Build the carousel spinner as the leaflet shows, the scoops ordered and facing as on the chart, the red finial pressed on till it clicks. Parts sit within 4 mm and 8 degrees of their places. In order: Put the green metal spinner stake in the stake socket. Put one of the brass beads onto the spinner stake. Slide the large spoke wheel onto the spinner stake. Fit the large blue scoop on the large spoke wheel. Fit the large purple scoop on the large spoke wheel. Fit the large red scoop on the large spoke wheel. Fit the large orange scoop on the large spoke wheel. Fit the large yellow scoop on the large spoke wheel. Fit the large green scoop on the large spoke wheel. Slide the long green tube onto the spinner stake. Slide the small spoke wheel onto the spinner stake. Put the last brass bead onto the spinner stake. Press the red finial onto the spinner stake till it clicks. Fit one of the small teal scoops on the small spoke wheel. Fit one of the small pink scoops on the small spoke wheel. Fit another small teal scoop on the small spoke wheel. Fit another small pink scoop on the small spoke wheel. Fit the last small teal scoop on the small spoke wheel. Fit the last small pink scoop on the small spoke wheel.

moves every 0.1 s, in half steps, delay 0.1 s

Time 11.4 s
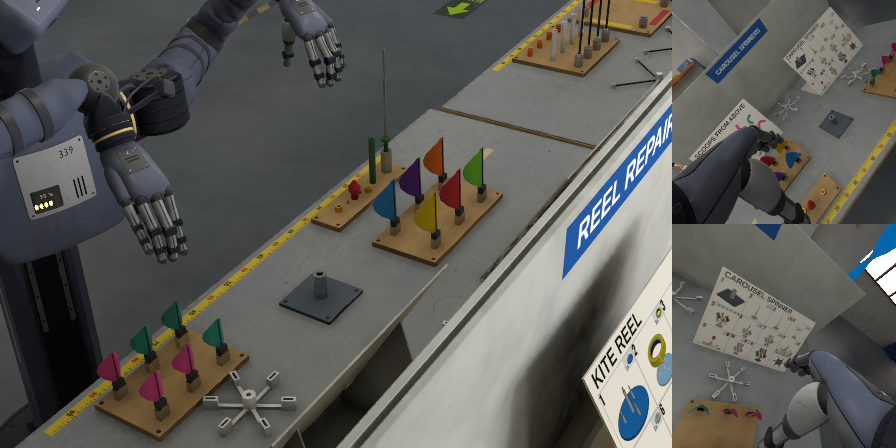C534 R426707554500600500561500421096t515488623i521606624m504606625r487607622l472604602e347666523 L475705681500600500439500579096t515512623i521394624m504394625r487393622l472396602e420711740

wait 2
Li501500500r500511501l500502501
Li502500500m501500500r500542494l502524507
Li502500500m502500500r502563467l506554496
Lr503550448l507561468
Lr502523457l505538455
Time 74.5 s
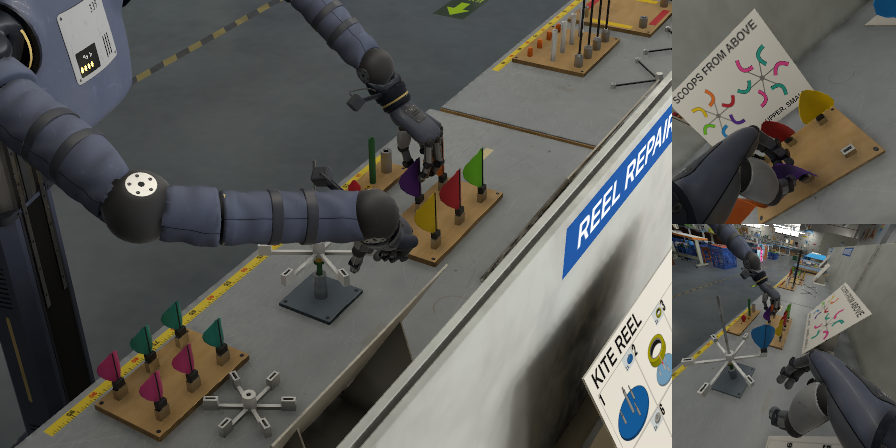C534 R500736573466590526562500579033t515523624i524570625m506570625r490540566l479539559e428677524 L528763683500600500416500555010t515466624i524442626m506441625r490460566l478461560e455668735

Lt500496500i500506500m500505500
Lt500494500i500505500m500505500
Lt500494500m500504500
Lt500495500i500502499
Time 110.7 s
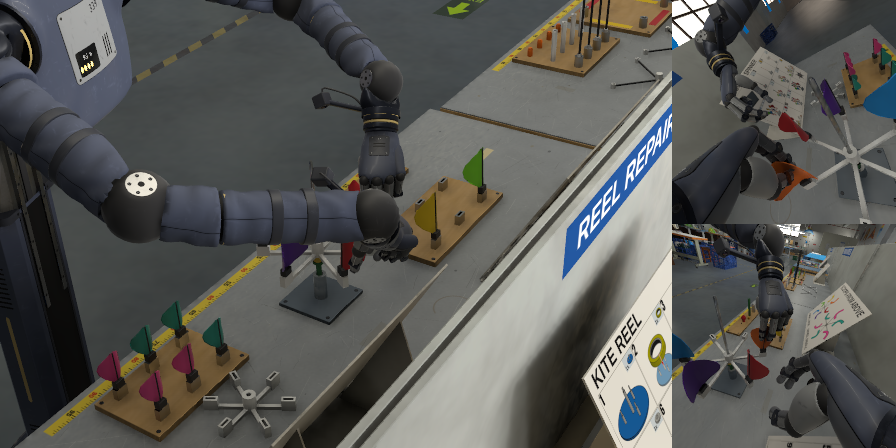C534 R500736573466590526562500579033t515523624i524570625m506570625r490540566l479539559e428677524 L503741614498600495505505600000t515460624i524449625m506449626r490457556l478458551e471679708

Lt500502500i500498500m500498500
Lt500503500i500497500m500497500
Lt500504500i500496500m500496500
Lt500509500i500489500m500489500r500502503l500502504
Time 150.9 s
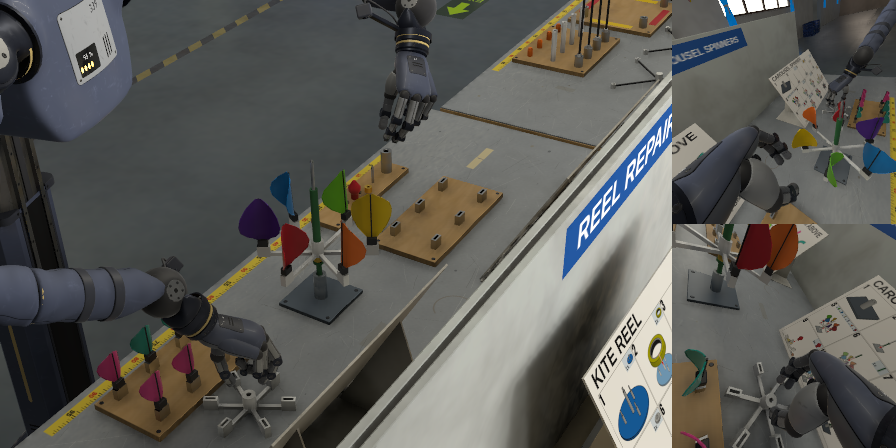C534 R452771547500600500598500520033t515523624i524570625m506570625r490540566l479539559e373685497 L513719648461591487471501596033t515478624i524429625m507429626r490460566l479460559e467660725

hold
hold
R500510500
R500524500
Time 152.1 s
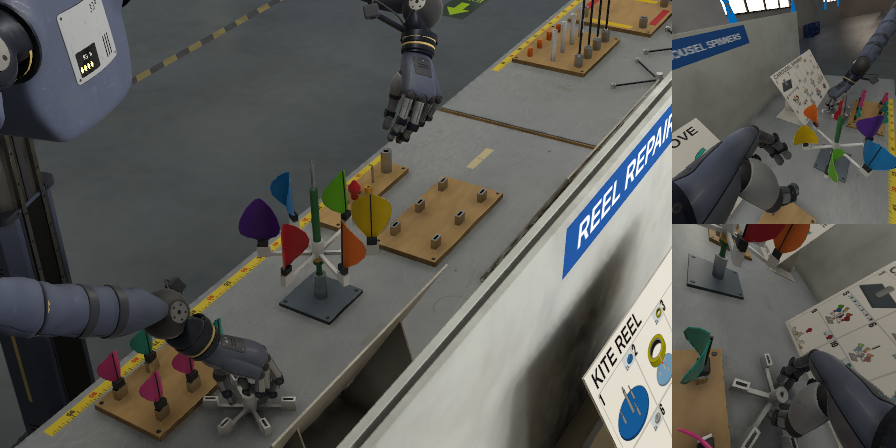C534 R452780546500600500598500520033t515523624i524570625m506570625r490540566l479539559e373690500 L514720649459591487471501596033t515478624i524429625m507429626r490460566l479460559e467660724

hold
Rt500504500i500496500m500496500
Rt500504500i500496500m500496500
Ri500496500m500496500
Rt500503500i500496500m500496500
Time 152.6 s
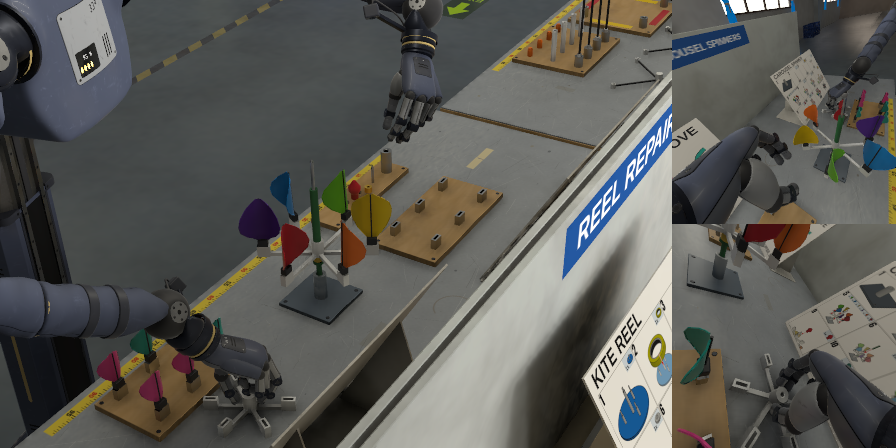C534 R452780546500600500598500520023t515527624i524566625m506565625r490540566l479539559e373690500 L514720649459591487471501596033t515478624i524429625m507429626r490460566l479460559e467660724

Rt500504500i500495500m500496500
Ri500496500m500496500
Rt500499500m500501500
Rt500504499i499499499m500499499
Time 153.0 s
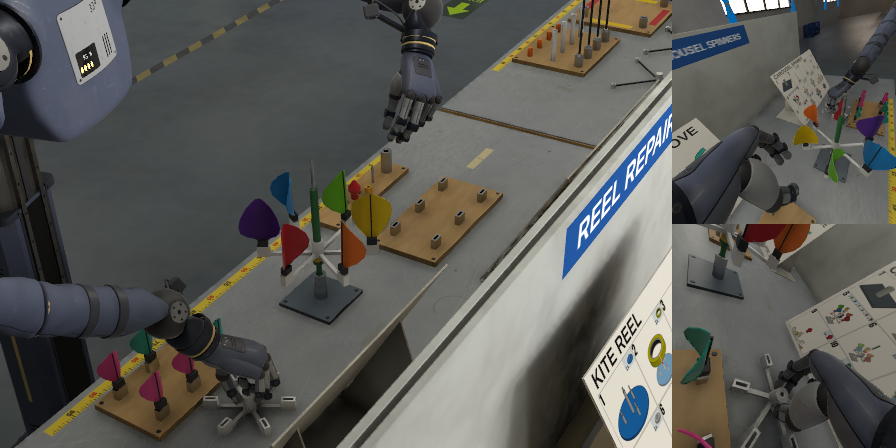C534 R452780546500600500598500520016t515530625i524561626m506561625r490540566l479539559e373690500 L514720649459591487471501596033t515478624i524429625m507429626r490460566l479460559e467660724

Rt500509498i499497499m500497499r500500498l500500498
Rt501511497m500496498r500500497
Rt501507498m500497499l501500497
Rt501507498i499496499m500496499r500500497
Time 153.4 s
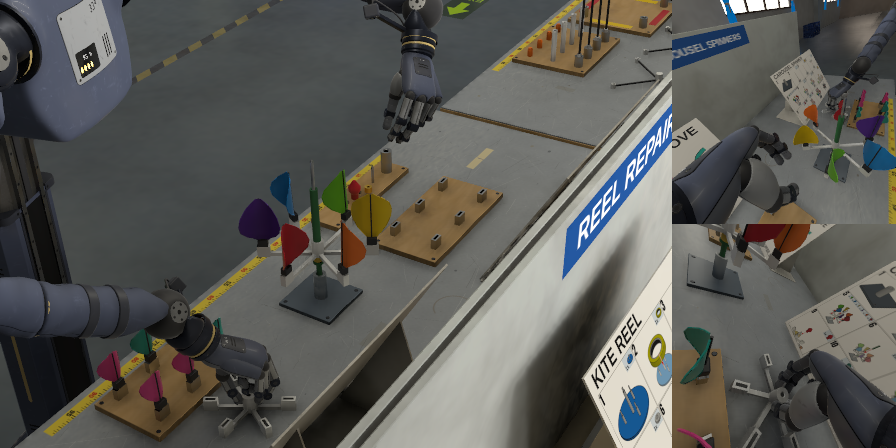C534 R452780546500600500598500520015t515531624i524561625m506561625r490540564l479539558e373690500 L514720649459591487471501596033t515478624i524429625m507429626r490460566l479460559e467660724

Rr500500497l501501498
Rl500500498
Rr500500497l500500498
R498494500
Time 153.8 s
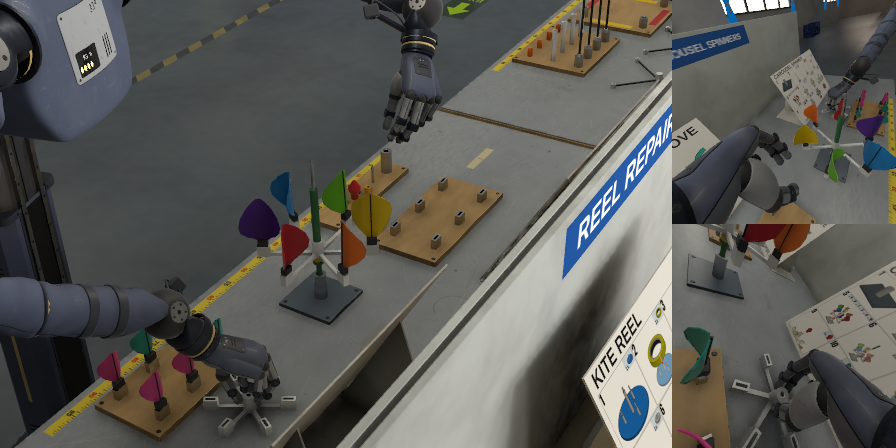C534 R452780546500600500598500520015t515531624i523561625m506561625r490540560l479540555e373690500 L514720649459591487471501596033t515478624i524429625m507429626r490460566l479460559e467660724

R498484500r500501498l500501498
R502464502
R502440504
R502418508t500507498i500496499m500496498r499501499l500501499e502458478
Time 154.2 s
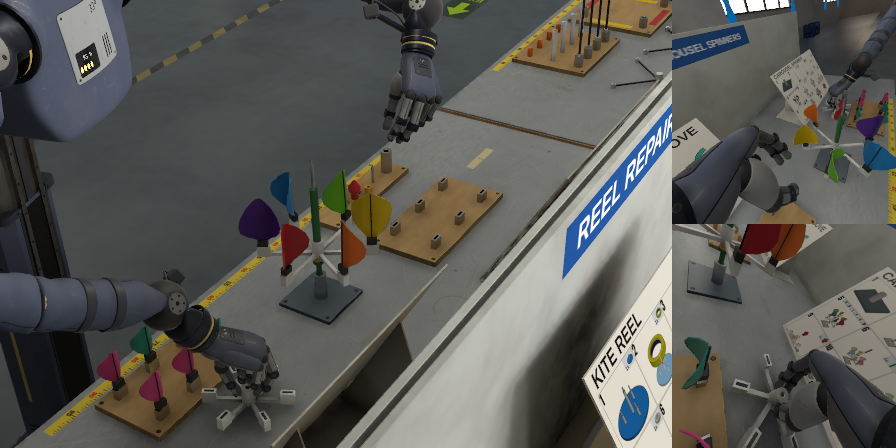C534 R452775547500600500598500520015t515531624i523561625m506561625r491541558l479540552e373689498 L514720649459591487471501596033t515478624i524429625m507429626r490460566l479460559e467660724

R504402514
R508396522
R510398528t500509497i499496498m500495498r500501499
R514402534t501511497i499495498
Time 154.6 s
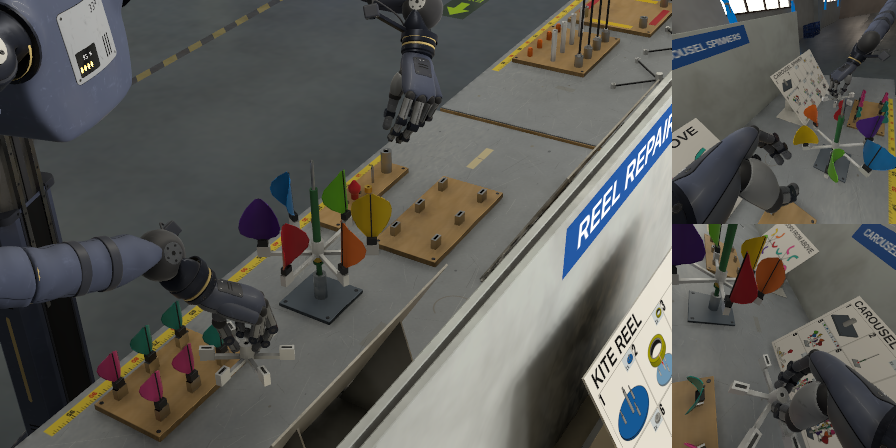C534 R453754550501600500598499520015t515531624i524560625m506561625r490542557l478541552e373680494 L514720649459590487471501596033t515478624i524429625m507429626r490460566l479460559e467660724

R516406542r500501499l500501499
R519408550m499494498e546488503
R521412556t501509498i499496499m499495498r500501499e558492509
R523416562t501508498i499497499e568498515
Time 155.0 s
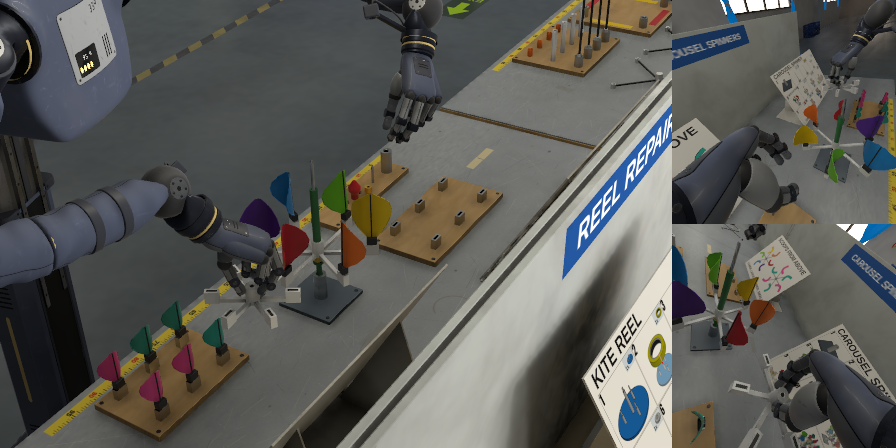C534 R457734560501600500598499520014t515531624i524560625m506561625r490543556l478542551e379676493 L514720649459591487471500596033t515478624i524429625m507429626r490460566l479460559e467660724

R525420568t501507498m500496498e580502525
R527426572e590502535
R529430576t501508498e594500541
R529436578e597496551
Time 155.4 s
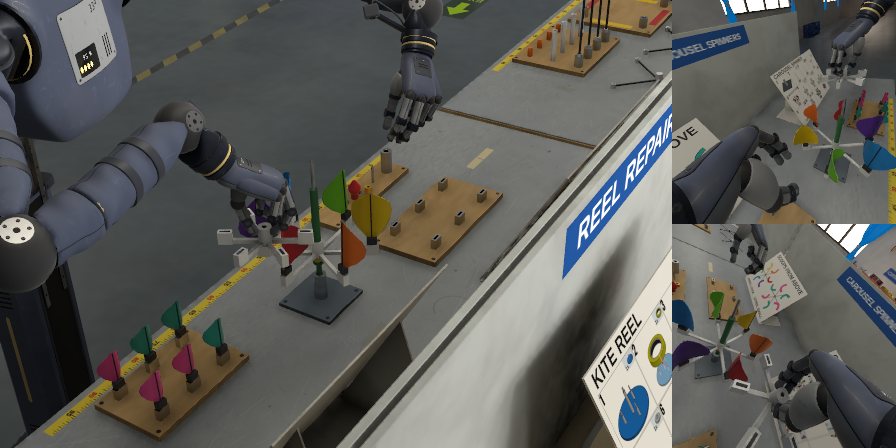C534 R463717574500600500598500520015t515531624i523560625m506561625r490543556l478542551e396676498 L514720649459591487471500596033t515478624i524429625m507429626r490460566l479460559e467660724

R531442582e597492559
R531448586e597490569
R533452590e591488573
R533462592
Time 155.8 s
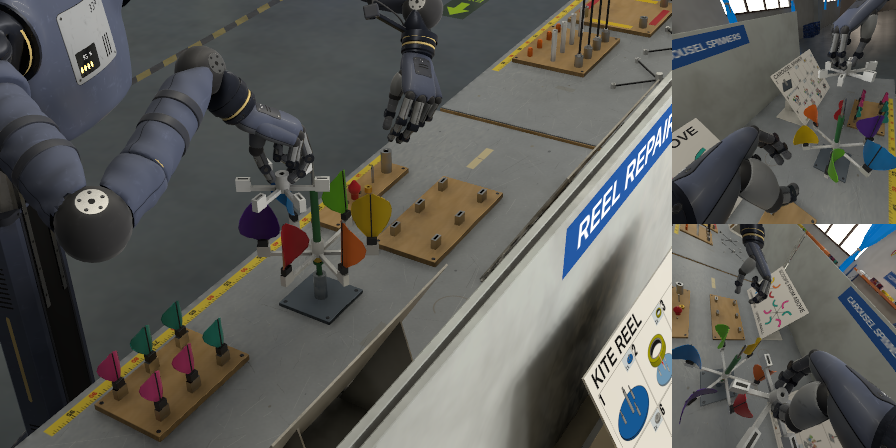C534 R470705592500600500598500520015t516531624i523560625m506561625r490543556l478542551e417675510 L514720649459591487471500596033t515478624i524429625m507429626r490460566l479460559e467660724

R535474592
R531492584
R525512570
R517524548t500509498i500496499
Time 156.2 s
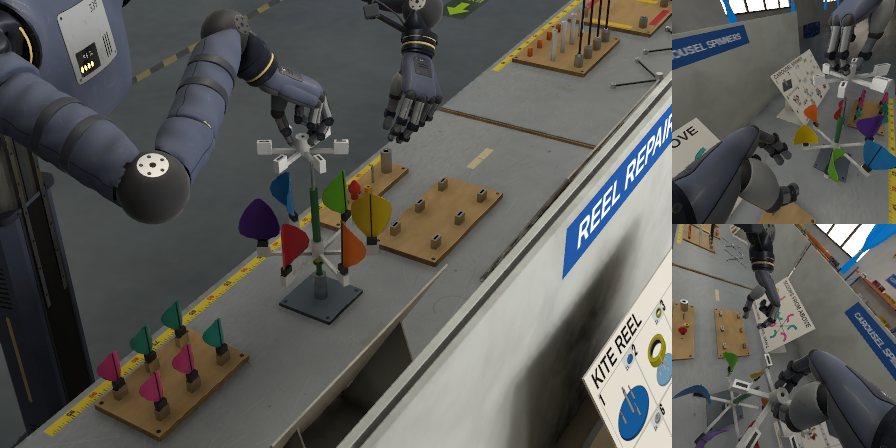C534 R477701611500600500598500520015t516531624i523560625m506561625r490543556l478542551e433673528 L514720649459591487471501596033t515478624i524429625m507429626r490460566l479460559e467660724

R508524524t500510497i500495499m500495498
R502516508t500511497
hold
Rm500494498
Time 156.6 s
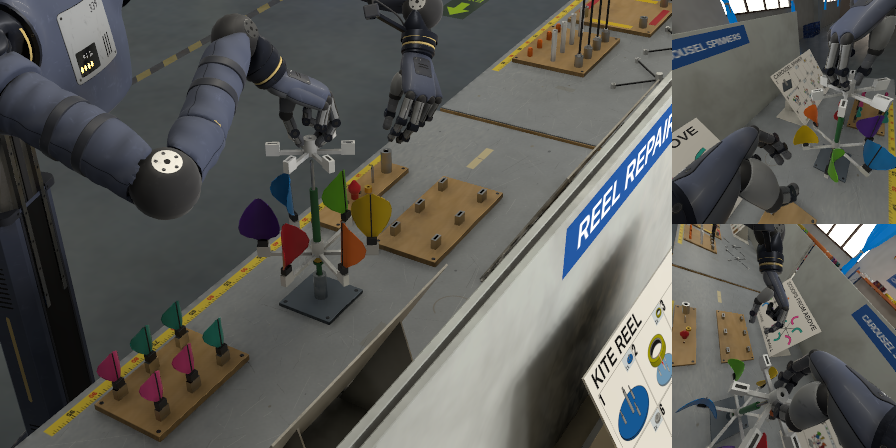C534 R479705616500600500598500520014t515531624i524560625m506561625r490543556l478542551e435675534 L514720649459591487471501596033t515478624i524429625m507429626r490460566l479460559e467660724

Rt500507498i499497499m500496498
hold
R500502498t501507498
R500504498m500496499
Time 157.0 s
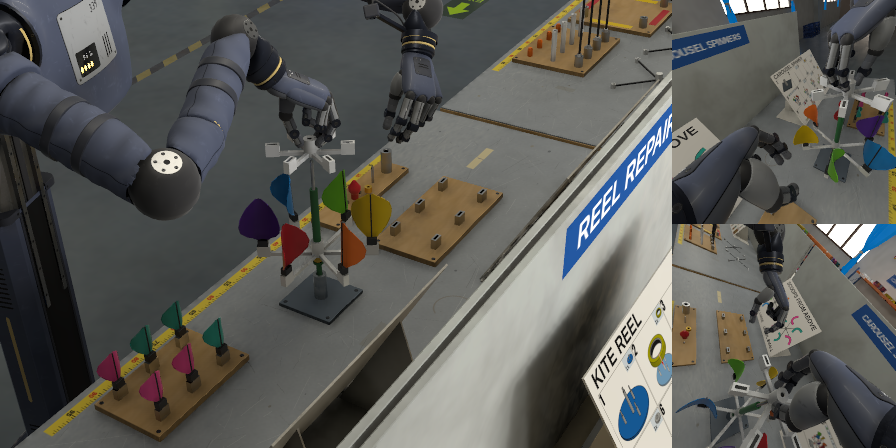C534 R479705616500600500598500520015t515531624i524560625m506561625r490543556l478542551e435676534 L514720649459590487471501596033t515478624i524429625m507429626r490460566l479460559e467660724

R500506498502500498500
R500508498502500496500
R500510498
R500512498
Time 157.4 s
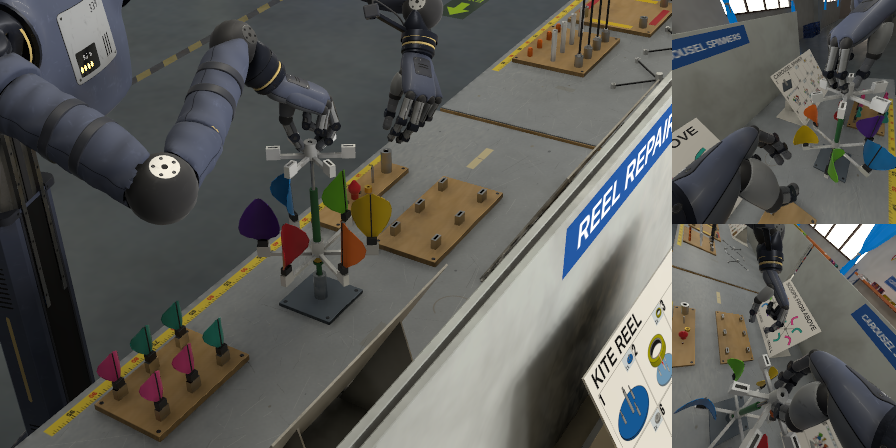C534 R479707616502600501598498520015t515531624i524560625m506561625r490543556l478542551e434677533 L514720649459591487471501596033t515478624i524429625m507429626r490460566l479460559e467660724

R500520500e496504494
R500536500
R500550500
R498556500
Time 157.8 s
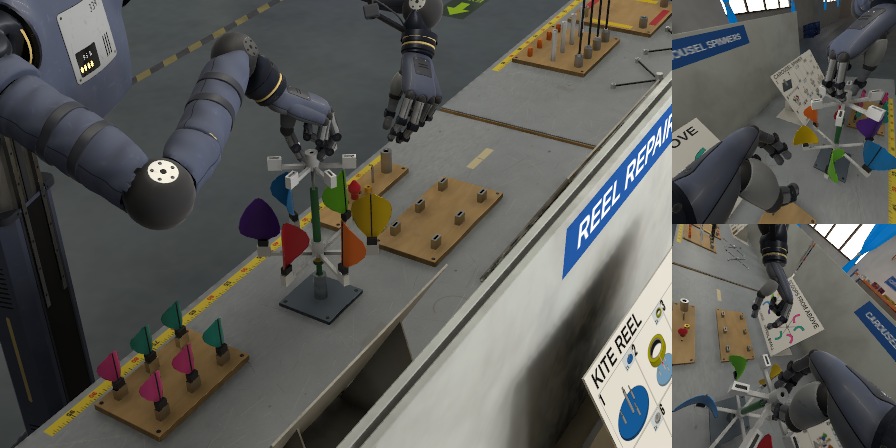C534 R479713616502600501598498520015t515531624i524560625m506561625r490543556l478542551e433678533 L514720649459591487471501596033t515478624i524429625m507429626r490460566l479460559e467660724

R500548500
R500530498
R498514500
R498504500
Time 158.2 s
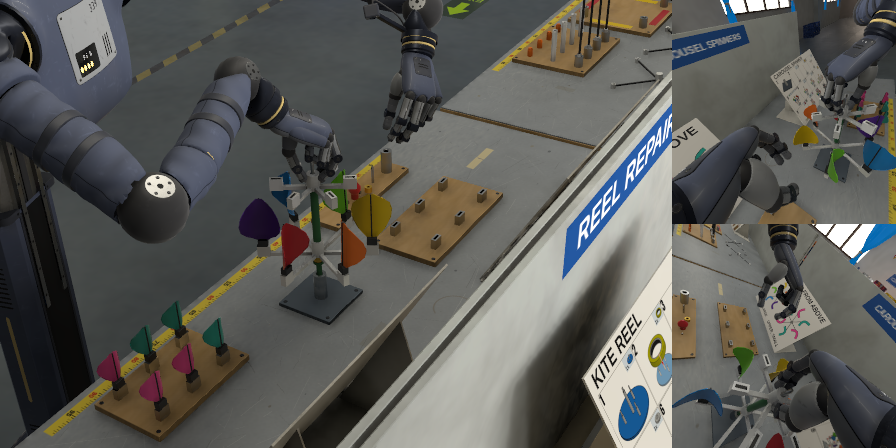C534 R479722615502600501598498520015t515531624i524560625m506561625r490543556l478542551e430684533 L514720649459591487471501596033t515478624i524429625m507429626r490460566l479460559e467660724

hold
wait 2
Rt501508498m499495498
Rt502509498m499494498 Le496520500
Rt502510498i499496499 Le494536498
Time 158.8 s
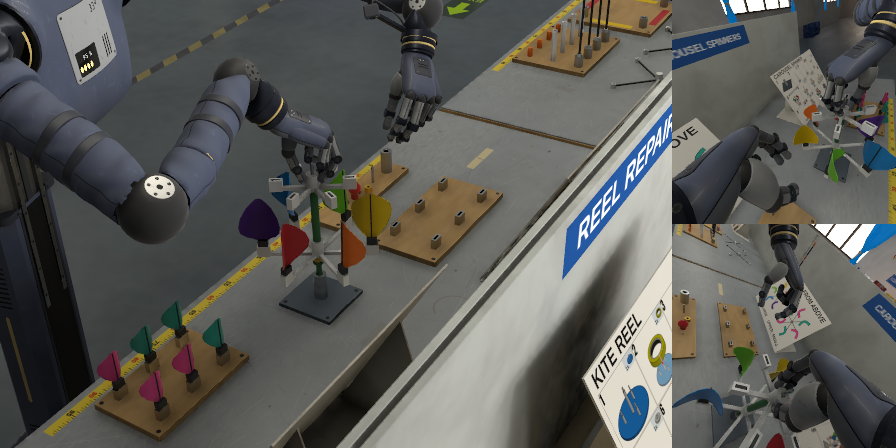C534 R479722615502600501598498520014t515531624i524560625m506561625r490543556l478542551e430684532 L514720649460591487471501596033t515478624i524429625m507429626r490460566l479460559e467660724

Rt501509498m500495498 Le490542498
Rt501510498 Le492536496
Rt501511497i499495498m500494497 Le492536494
R500502500 L500500498e492538492
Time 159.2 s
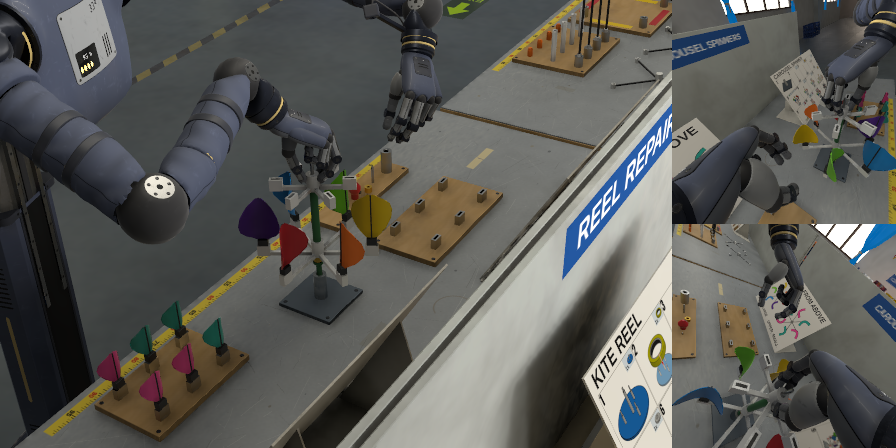C534 R479722615502600501598498520014t516531624i524560625m506560625r490543556l478542551e430684532 L514720649459590487471501596033t515478624i524429625m507429626r490460566l479460559e465668724

Rt500507498i500497499m500496498 Le492538490
Rt500508498 Le492538488
Rt500509497 Le492540484
Rt500507498 Le492542482
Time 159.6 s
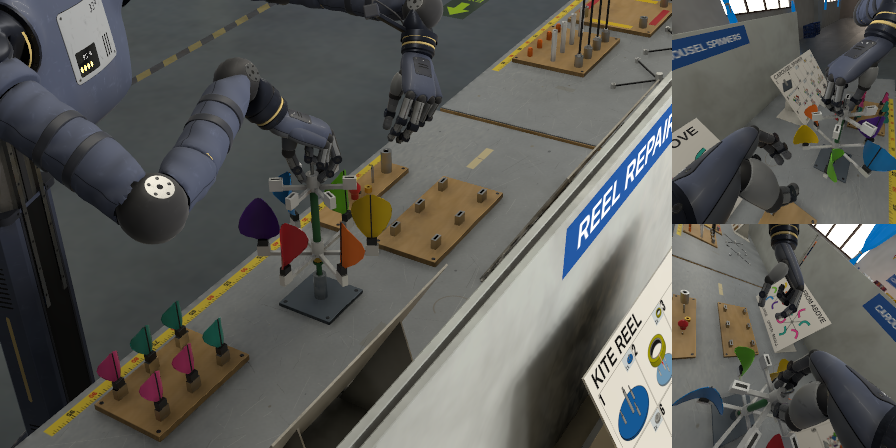C534 R479722616502600501598498520014t516531624i524560625m506561625r490543556l478542551e430684532 L514720649460591487471501596033t515478624i524429625m507429626r490460566l479460559e463676722

Rt500508498 Le492540480
hold
Rt501510498i499496499m500495498 L500500500
Rt501508498i499497499
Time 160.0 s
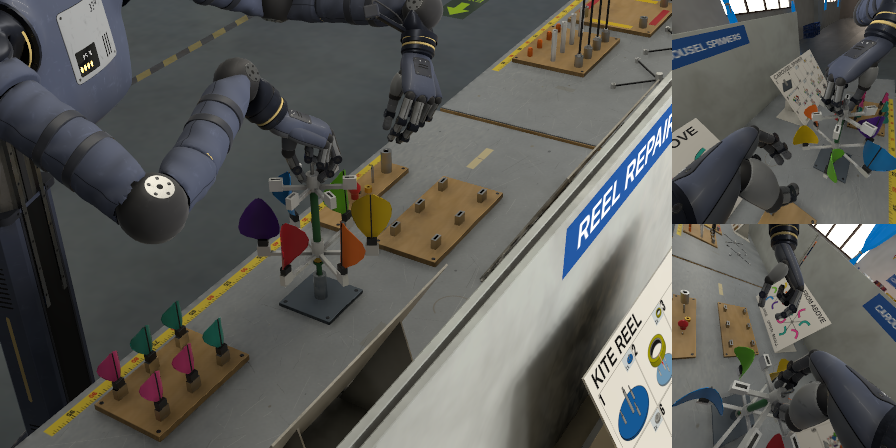C534 R479722616502600501598498520014t516531624i524560625m506561625r490543556l478542551e430684533 L514720649459590487471501596033t515478624i524429625m507429626r490460566l479460559e462684719

Rt501509498i499496499
Rt501510497
Rt500509498 L500500500t500496500i500503500m500503500
Rt500503499i500499499m500498499 L498508508502498498500t500496499i499501500m500503499
R500500500t500499500i500501500m500501500 L494516520504496496500t500497500i500502500
R500494500t500498500i500502500m500502500 L488530540504492492500t500497499i500501500m500502499
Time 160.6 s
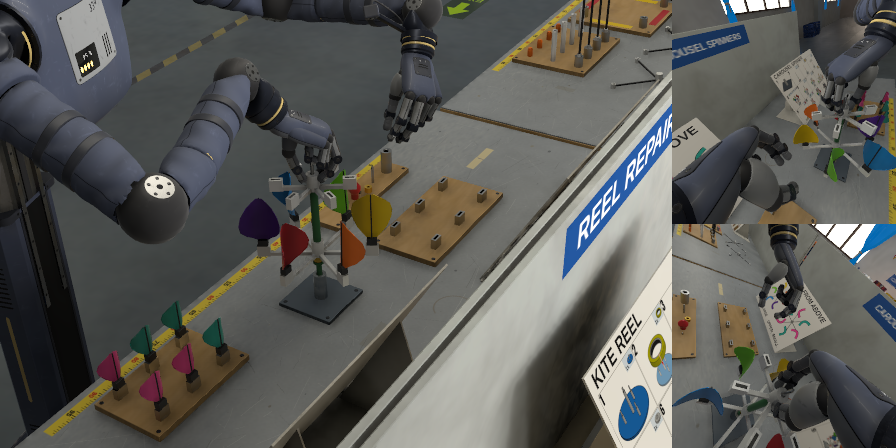C534 R479722615502600501598498520015t516531624i524560625m506561625r490543556l478542551e430684533 L514721650460591487470500596029t515475624i524431625m507432626r490460566l479460559e461684719

R500486500t500499500i500501500m500501500 L485544556506488490500t501494499i500503499m500503499r500499498l500500499
R498470500t500499500i500502500m500501500 L481554568508486488500t500499500i499500500m499500500r500499500l500501500
R498458498502500500500t500495500i500507500m500505500r500499501l500499501 L479560574508484486500t500497500i500502500m500501500r500500499l500500499
R494450484506500500500t500494500i500508500m500508500r500498503l501498503e500478478 L479562574508484486500t500502501i500499501m500499501r500500501l500500501
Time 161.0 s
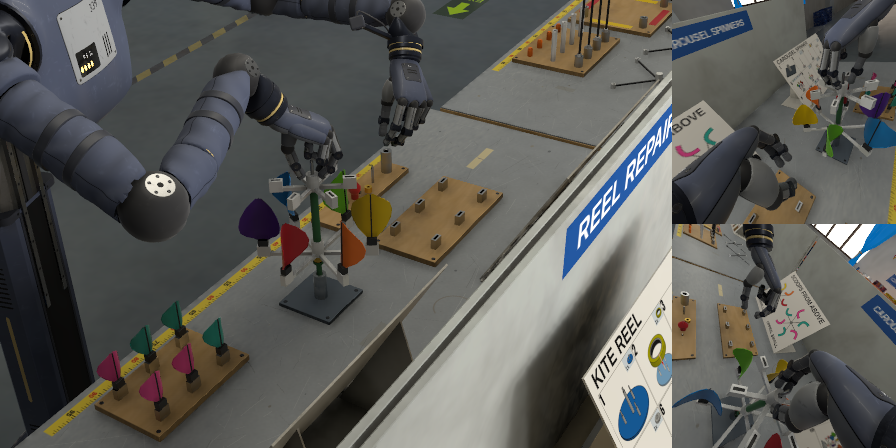C534 R479719615502600501598498520018t516529624i524562625m506563625r490543556l478542551e431682532 L512730661468594489463498593022t515470623i523433625m506434624r490459565l479461559e453684729

R488450464510502502500r500497505l501498506e488476458 L481560572508484486500t500503501i500500501m500499501
R481460438516504504500i500503500r500499506l500499503 L481560570508484486500
R475474418520504506500r500499504 L479562570510484484500i500501500
R471484406524504506500l500500502 L479562570510484484500
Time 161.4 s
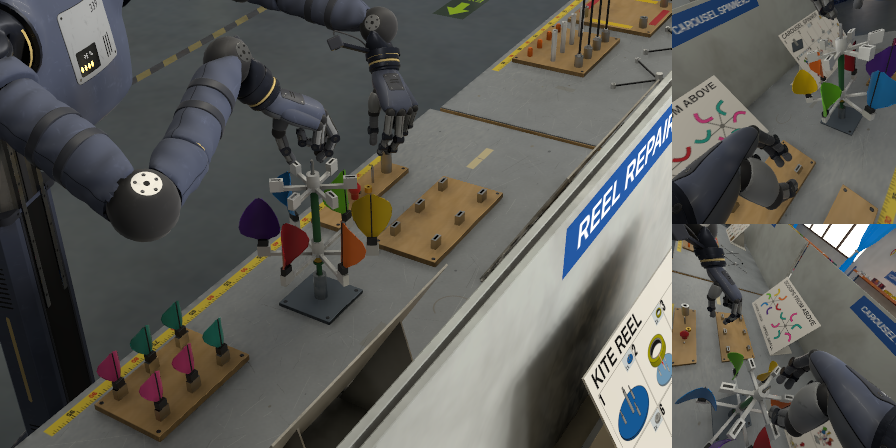C534 R476709609501600508598497519032t515523624i524570625m506570625r490540561l478540556e427679524 L508743677479597491452498587026t515473625i523432626m506433625r490460566l478461559e441680741

R469488404524504506500r500500502 L481560568508484486500
R469494406524504506500r500500502 L481564568508484486500
R473498410522504506500r500500502l500500502e393480425 L481570570510484486500
R473498414522504506500r500500502 L483566558508486488500
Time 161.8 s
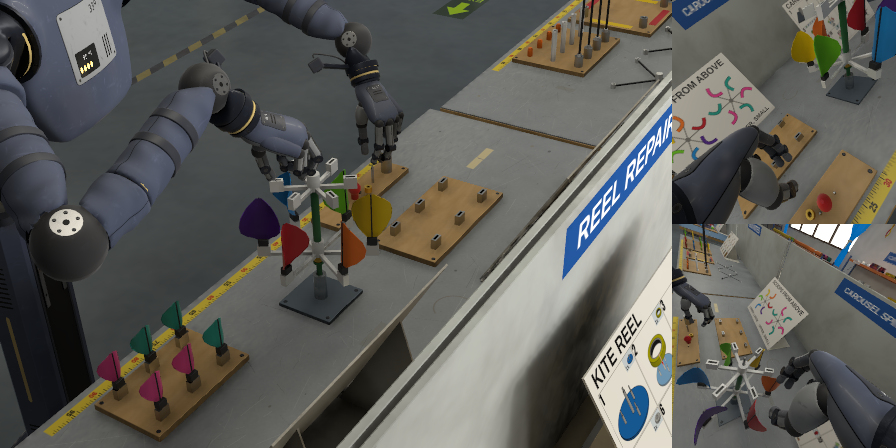C534 R469706589498597526599498515032t515523624i524571625m506571625r490540564l478540557e406679504 L504757692491599495441499581026t515474625i524433626m506433625r490459566l478461560e432676747

R475498418522504506500 L486558544506488490500
R481500438516502506500l501499501 L492544526504492492500
R488500460510502504500 L496528512
R496502482 L500514506502498498500
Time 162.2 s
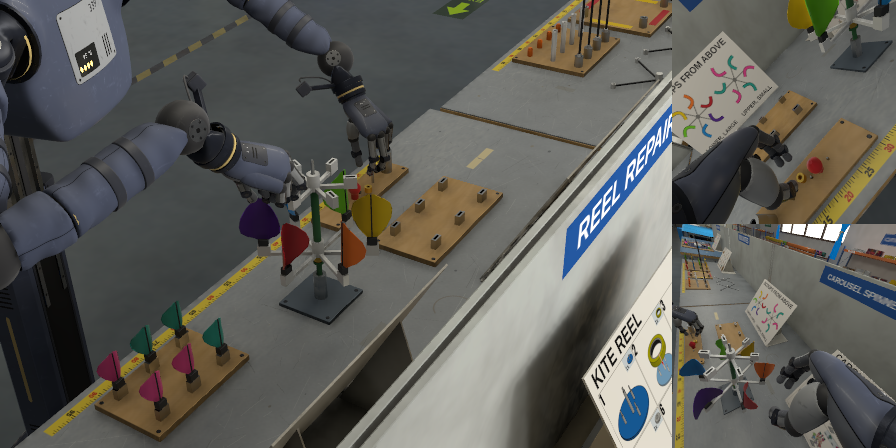C534 R464705573495591540599499513032t515523624i524571625m506571625r490540566l478540559e385673493 L502769702499600499434500575026t515474625i524433626m506433625r490459566l478461560e428678748

R500502494 L500506502
hold
hold
L500510498
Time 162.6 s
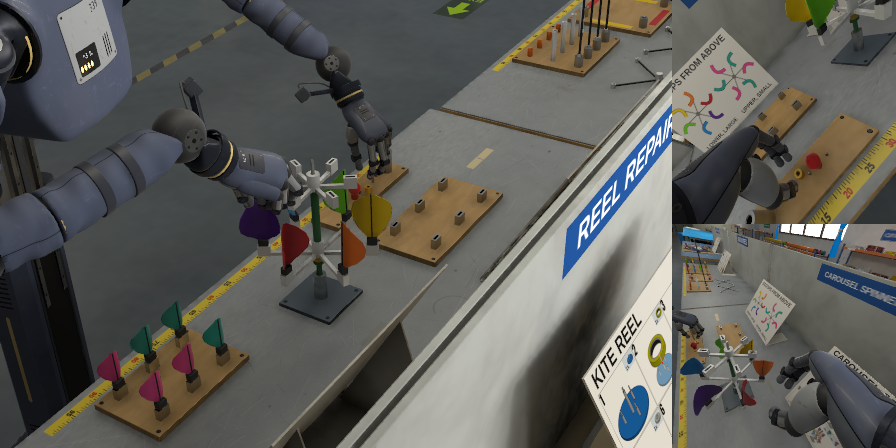C534 R463706571495591542599500512032t515523624i524571625m506571625r490540566l479539559e382672492 L502771703500600500433500575026t515474625i524433626m506433625r490459566l478461560e427679748

L502522498
L502536498
L502542498
L500534498
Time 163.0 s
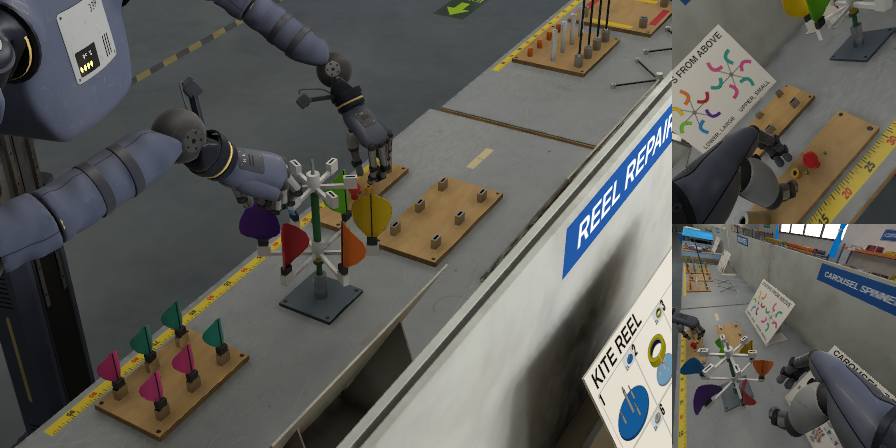C534 R463706571495591542599500512032t515523624i524571625m506571625r490540566l479539559e383672492 L502776703500600500434500575026t515474625i524433626m506433625r490459566l478461560e427683746

L500520500
hold
L500502500
hold
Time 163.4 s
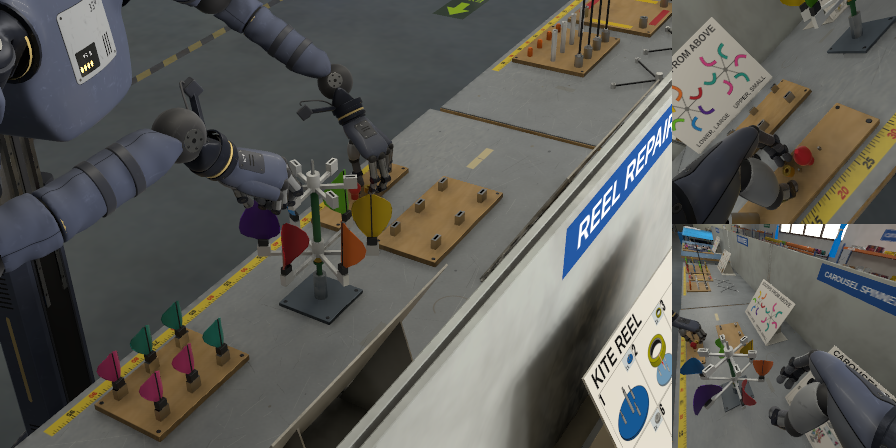C534 R463706571495591542599500512032t515523624i524571625m506571625r490540566l479539559e383672492 L502781703500600500434500575026t515474625i524433626m506433625r490459566l478461560e427688743

Lt500494500i500506500m500505500
hold
Lt500494500i500506500m500506500
Lt500494500i500506500m500506500
Lt500495500i500506500m500505500
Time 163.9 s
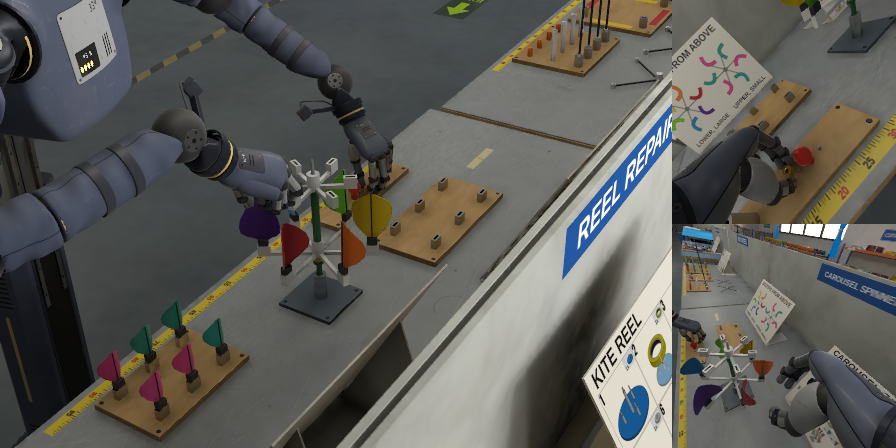C534 R463706571495591542599500512032t515523624i524571625m506571625r490540566l479539559e383672492 L502781703500600500434500575015t515468625i524439626m506438626r490459566l478461560e427688743

Lt500494500i500507500m500506500
Lt500497499i500503499m500502499
Lt500493497i499503498m500503498r500500498l501500498
Lt500492497r500500497
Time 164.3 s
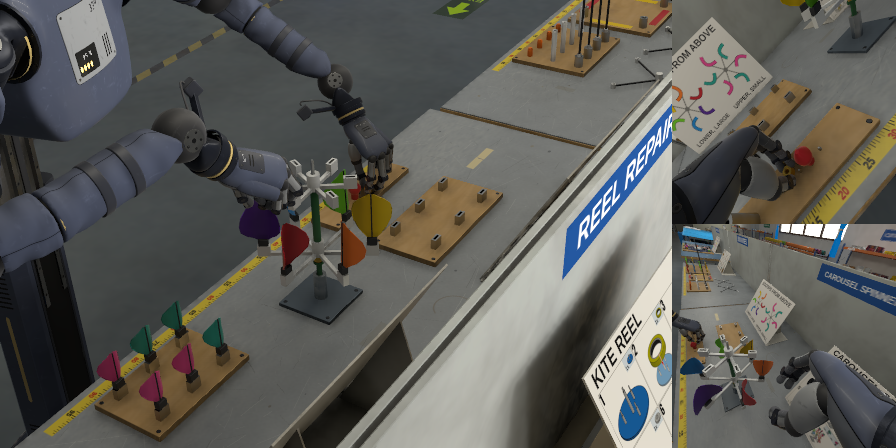C534 R463706571495591542599500512032t515523624i524571625m506571625r490540566l479539559e383672492 L502781702500600500434500575008t515466626i524444627m506442626r490459566l478461560e427688743

Ll501500497
Lt501494498r500500497
Lr500500497l500500498
hold
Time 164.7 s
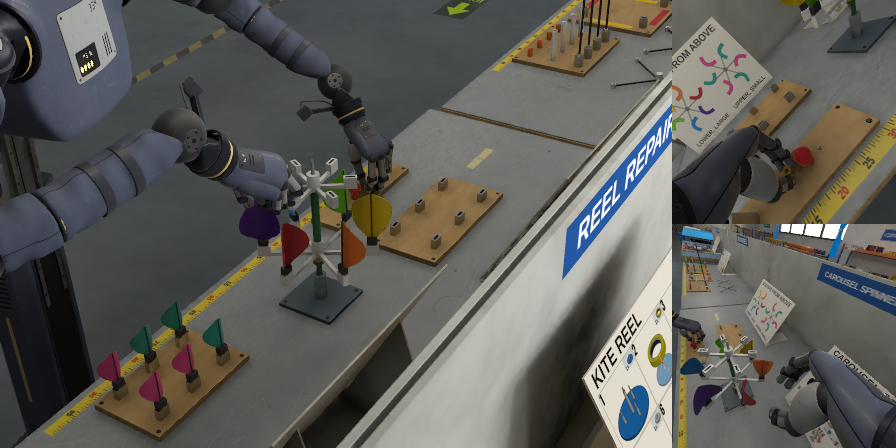C534 R463706571495591542599500512032t515523624i524571625m506571625r490540566l479539559e383672492 L502781703500600500434500575008t515465624i524443626m506442625r490460563l479461557e427688743

L500496500r500499498l500499498
L500488500
L498472492500502500500
L496454480500506500500
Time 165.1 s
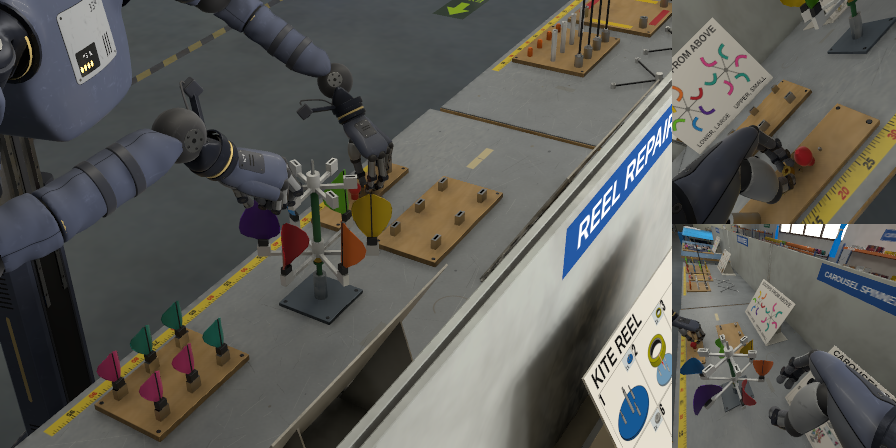C534 R463706571495591542599500512032t515523624i524571625m506571625r490540566l479539559e383672492 L502780702500600500434500575008t516465624i524443626m506442625r490459560l479460554e427687744

L492442466500508500500r499499499l500500499
L487434452500510500500
L485432440500512500500
L483432436500512502500
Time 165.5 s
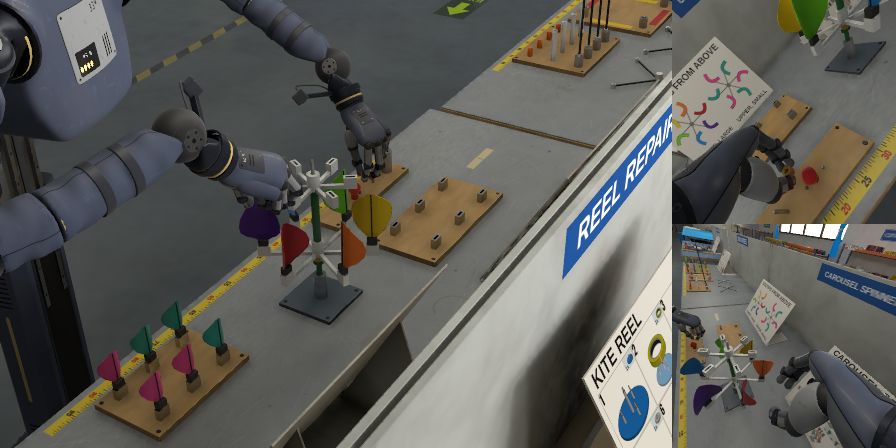C534 R463706571495591542599500512032t515523624i524571625m506571625r490540566l479539559e383672492 L501768696500600500438500578008t516465624i524443626m506442625r490458559l478459554e429678748

L481432434498512502500
L481432430498512500500
L481432428500512500500
L481434428500512500500
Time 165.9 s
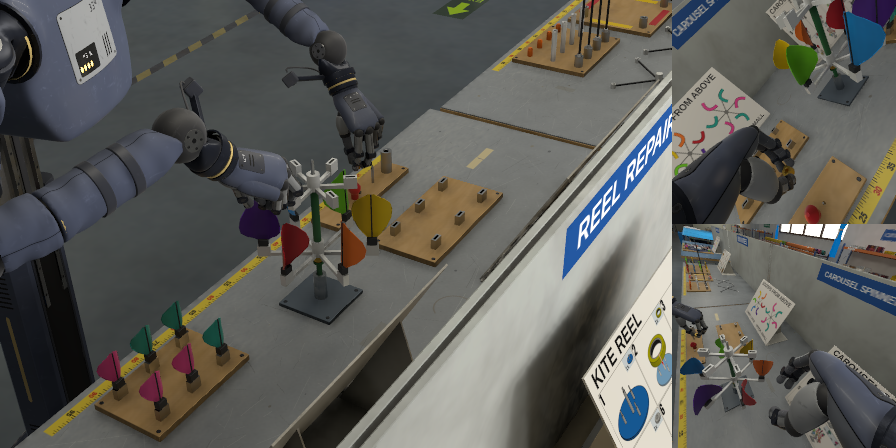C534 R463706571495591542599500512032t515523624i524571625m506571625r490540566l479539559e383672492 L497754681500600500445500584008t516465624i524443626m506442625r490458559l478459553e431671749

L483434430500514500500
L481434426500514500500
L481434426498512500500
L481436428498512502500
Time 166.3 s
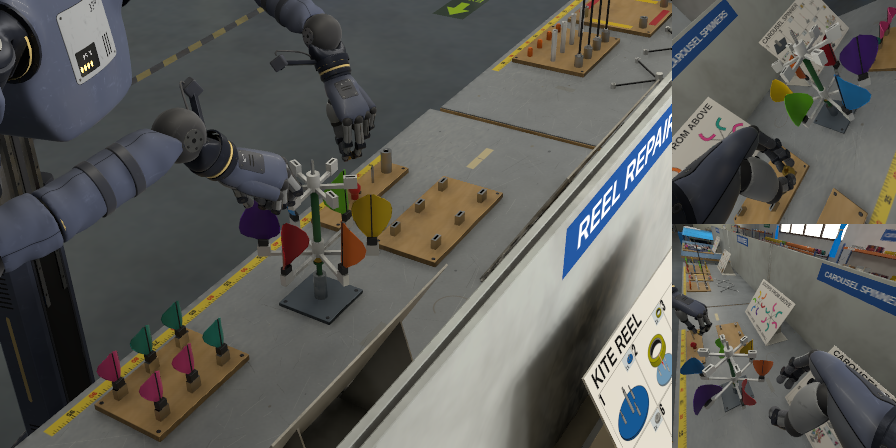C534 R463706571495591542599500512032t515523624i524571625m506571625r490540566l479539559e383672492 L492739666500600500454500589008t516465624i524443626m506442625r490458559l478459553e434672748

L481440428500512502500
L481442428500512500500
L481440426500514500500
L481436422500514500500
